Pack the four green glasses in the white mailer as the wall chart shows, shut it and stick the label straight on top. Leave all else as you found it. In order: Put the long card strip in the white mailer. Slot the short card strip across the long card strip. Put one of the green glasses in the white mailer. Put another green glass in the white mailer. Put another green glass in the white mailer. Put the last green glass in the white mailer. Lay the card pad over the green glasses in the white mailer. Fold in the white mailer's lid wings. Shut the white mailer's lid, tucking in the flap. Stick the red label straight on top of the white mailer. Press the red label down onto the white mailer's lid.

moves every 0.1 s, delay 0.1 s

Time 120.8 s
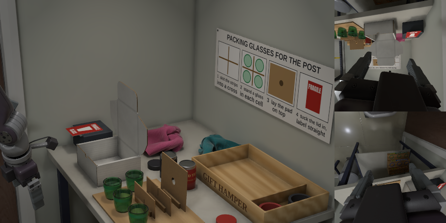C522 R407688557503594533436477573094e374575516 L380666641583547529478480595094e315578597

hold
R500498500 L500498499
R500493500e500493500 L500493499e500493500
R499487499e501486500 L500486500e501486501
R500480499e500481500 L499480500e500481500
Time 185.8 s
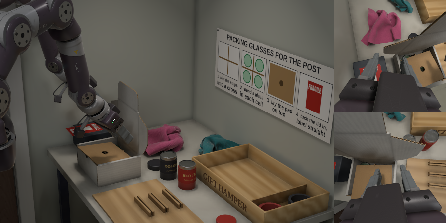C522 R461685638548578541564500423050e421576590 L444679685564576507510500400057e386573658

R490517521500508500500
R491517521500508501500
R491516520500507501500
R492514518499506500500
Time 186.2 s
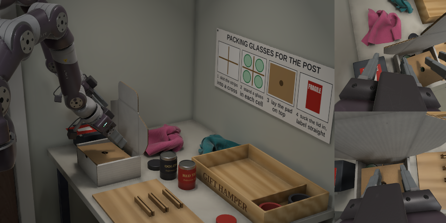C522 R457693649552578534555501416050e416586599 L444679685564576507510500401057e386573658

R494511514499505500500
R497506507
hold
R500499498501500500500
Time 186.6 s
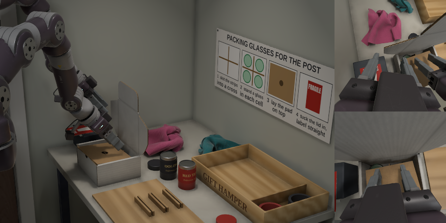C522 R456696653553579531551500414050e414590602 L444679685564576507510500400057e386573658

hold
hold
R498503501501499500500
R497508502502497500500
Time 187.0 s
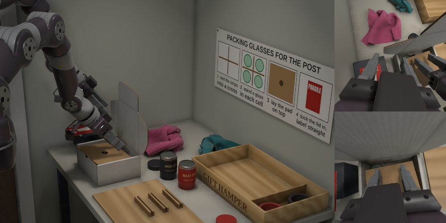C522 R456697653553579532551501414050e414591602 L444679685565576507510500400057e386573658

R498509501
R499507499
R499503499
hold
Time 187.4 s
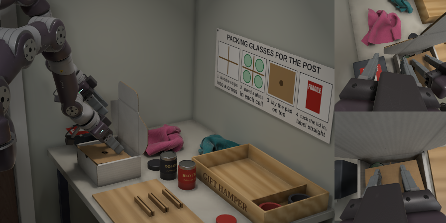C522 R455700654552578534553502415050e414594603 L444679685564576507510500400057e386573658

hold
R501500498500501500500
R502500499
R503500500500502500500
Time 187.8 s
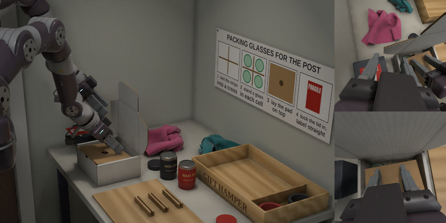C522 R455700654553578534552502415050e414594603 L444679685565576507510500400057e386573658

R503500500500502500500
R502500500500502500500
R502500500500502500500
R502500499500502500500
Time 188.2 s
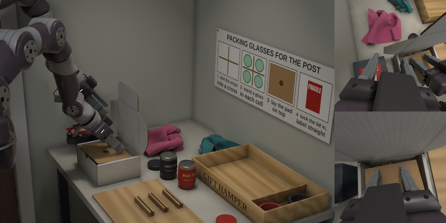C522 R457700655554578532550502413050e415594603 L444679685565576507510500400057e386573658

R501500499
hold
hold
hold
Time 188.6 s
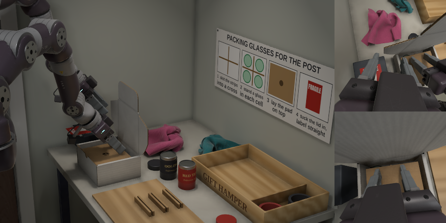C522 R457700655554578532549502413050e415595604 L444679685564576507510500400057e386573658

hold
hold
hold
R499499498
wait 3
R500500498
R500502498
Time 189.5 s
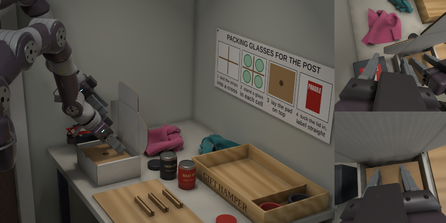C522 R457700655554578532549502413050e415595604 L444679685565576507510500400057e386573658

hold
hold
hold
R501500500
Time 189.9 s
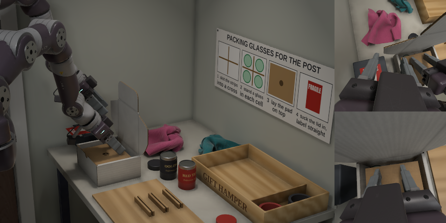C522 R457701655554578532549502413050e415595604 L444679685565576507510500400057e386573658

R502500501
R503500502
R504500502
R504500502
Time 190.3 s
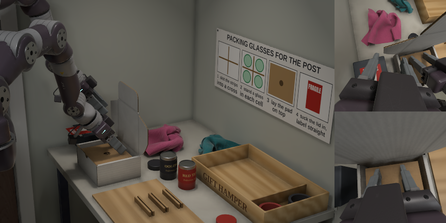C522 R458701656554578532549502413050e415596604 L444679685565576507510500400057e386573658

R503500502
hold
hold
hold
R501500498
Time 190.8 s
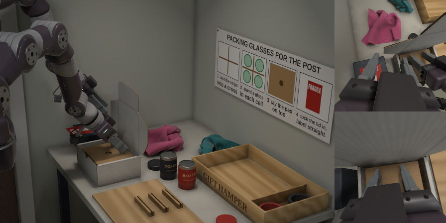C522 R459701657554578532549502413050e416596604 L444679685565576507510500400057e386573658

R501500497
hold
R500498497500500500507
R500490494500499500500
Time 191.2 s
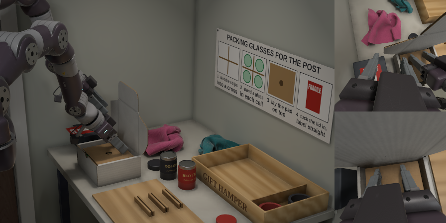C522 R459701656554578532549502413050e416596604 L444679685565576507510500400057e386573658

R501479489500497500500
R504472476501493500500
R508470464501489499500
R512470458501487499500
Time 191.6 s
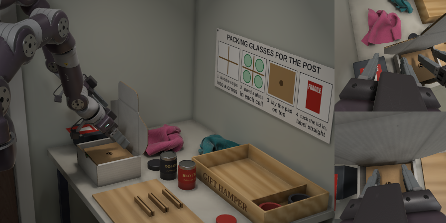C522 R460692649552577536556502417057e417587599 L444679685565576506510500400057e386573658

R515472458501487499500
R522478464501487500500
R528483471501488500500
R528488478501490499500
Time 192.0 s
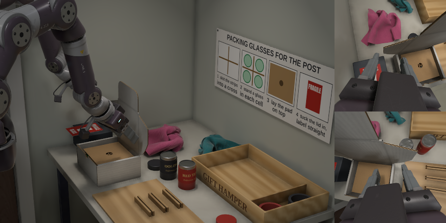C522 R470680631544576548573502431057e428573580 L444679685565576506510500400057e386573658

R522492485500493499500
R512496492
R503498497500499500500
hold
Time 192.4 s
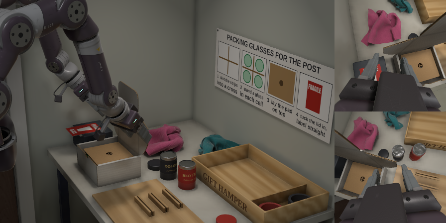C522 R477678627541576551577502436057e433572575 L444679685564576507510500400057e386573658

hold
hold
hold
R487502505500504500493
R475506513500508500500e483503521 Le501501499
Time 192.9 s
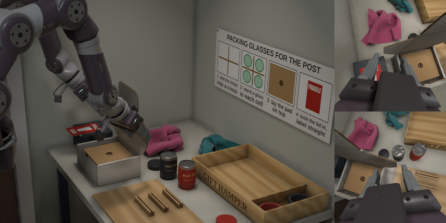C522 R476678627541576551577502436057e431572577 L444679685564576507510500400057e386573658

R470511521499511500500
R470516527499512501500
R477521531499512501500
R487523533499512501500
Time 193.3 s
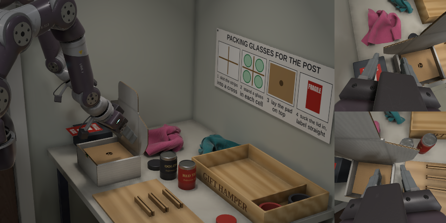C522 R464684638548577543565502424050e421578591 L444679685565576507510500401057e386573658

R492524533499512501500
R493524531500511501500
R495522522500508500500
R497518513500504500500
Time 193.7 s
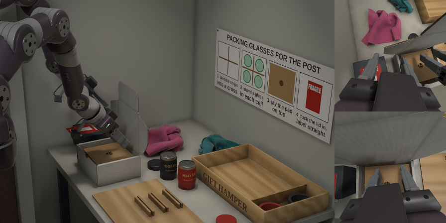C522 R460696653553578533551502414050e416592602 L444679685564576507510500401057e386573658

R499512505
R501507500501501500500
hold
R500500499
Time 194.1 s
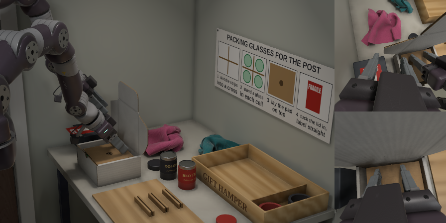C522 R459701656554578531549501413050e416596604 L444679685564576507510500400057e386573658

hold
hold
hold
R500500499
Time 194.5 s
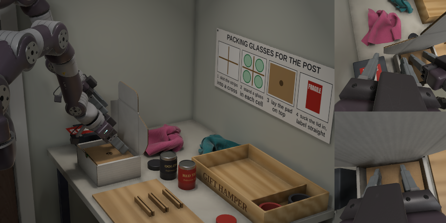C522 R459701656554578532549502413050e416596604 L444679685565576507510500400057e386573658

hold
R499500500
R499500501
hold
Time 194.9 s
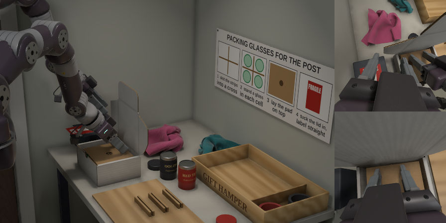C522 R459701656554578532549502413050e416596604 L444679685565576507510500400057e386573658

hold
R500499498
R500497498
R500493498
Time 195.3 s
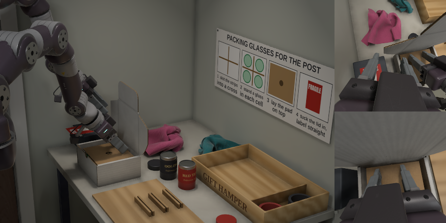C522 R459701657554578532549502413050e416596604 L444679685564576507510500400057e386573658

R500490498
R500493498
R500497498
hold
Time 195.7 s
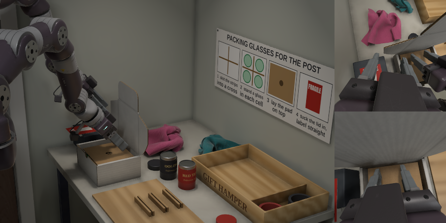C522 R459698656554578532549502413050e416594603 L444679685565576507510500400057e386573658

hold
R501491489500497500507
R503482478500494500500
R505474469501491499500
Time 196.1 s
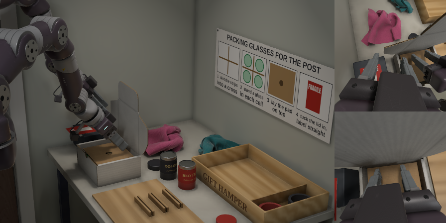C522 R460696654553578533551502414057e417589600 L444679685565576506510500400057e386573658

R507470462501489499500
R511470461501489499500
R515474463500489500500
R523480469500489500500
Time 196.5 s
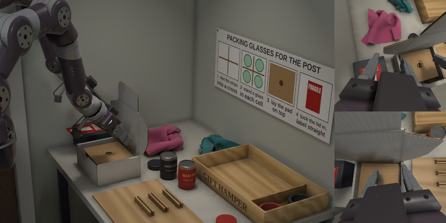C522 R463685640549577541563502422057e421577590 L444679685565576506510500400057e386573658

R529486474500489500500
R527491481500491499500
R521494487500494499500
R511497493
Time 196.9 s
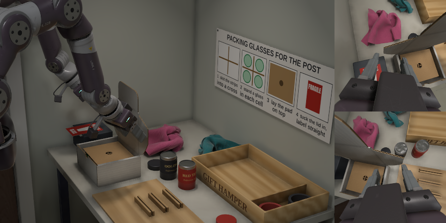C522 R475678628542576549575501434057e431571576 L444679685564576507510500400057e386573658

hold
hold
hold
R502503503500498500500 L505503499500501500500
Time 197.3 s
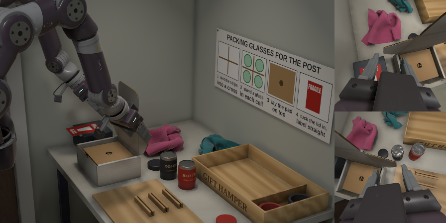C522 R477678627542576549576501435057e432571576 L444679685565576507510500400057e386573658

R504507507501496500500 L510506499500503500500
R506510509501495500500 L513509499500505501500
R506510511500495500500 L514509499500505501500
R502507510500496500500 L511506497500503500500
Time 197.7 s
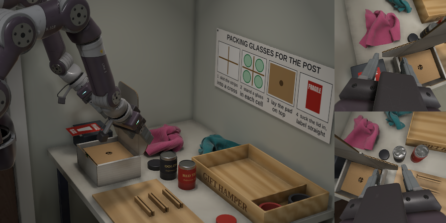C522 R479681631539576552580501440057e435576578 L449683685564577503504500400057e390577660

R498503508 L507502494
R496500503501502500500 L501499494501498500500
R494499498500506500500 L496499495501494500500
R494499497500512500500 L495499495500489500500
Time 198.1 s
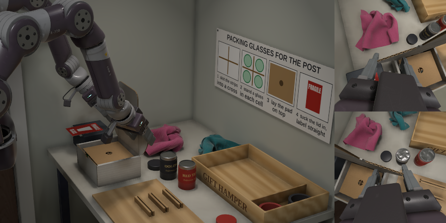C522 R479683633539576552580501440058e434577580 L451684683564577504506500400058e391578658

R495499497500516499500 L496499495500485500500
R494499498500518499500 L496499494501482500500
R493499498499520500500 L495499493501480500500
R491499498499519500500 L494499490501482500500
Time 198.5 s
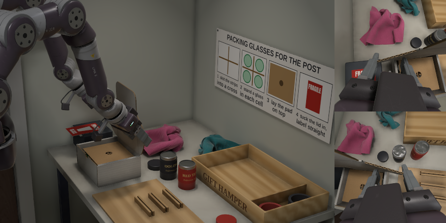C522 R476683633550576541562501422059e428577585 L449684682561577520530501405059e391577650

R488498499500516500500 L494499488501484500500
R486498501500511499500 L494499486501489500500
R485499502499506499500 L494499484500494500500
R485499503 L495499484
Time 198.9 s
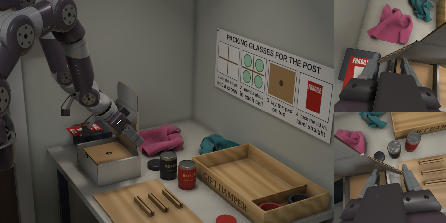C522 R472683633557576530545501411058e424577589 L447684678556576532548501412058e391576644

R486499506 L497499484
R486499509 L499499486
R487499510500500500462 L499500488500500501460
R490499507 L498500492500500500460
